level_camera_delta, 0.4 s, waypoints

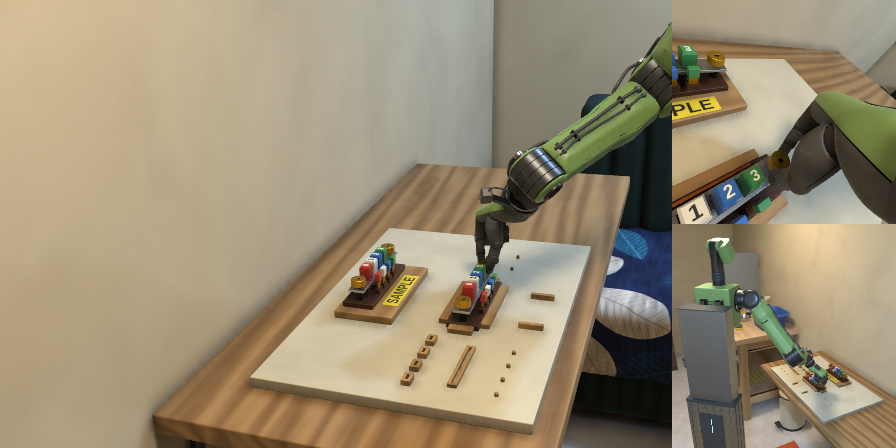R 237 601 1426, -14 99 1, -21 -4 98, 10, tips 15 29 124, 15 63 126, 6 45 63, -11 43 56. Base. Camera 1491, -2 34 94, 100 5 0

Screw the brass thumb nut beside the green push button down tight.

R498500500502469494503t500497500i500503500m500500501r500499500 B500500500
